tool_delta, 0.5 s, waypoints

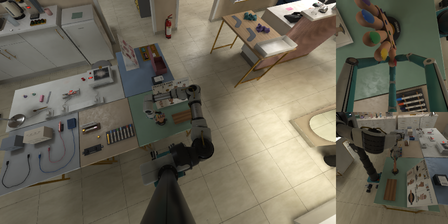R -150 1073 394, 2 100 6, -50 6 -86, 12, tips 0 -12 198, 12 6 198, -10 7 198. Base. Camera 1235, 0 92 40, 100 0 0

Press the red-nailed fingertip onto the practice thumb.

R499499496500500500512t500525490i468483484m530481484 B500499500
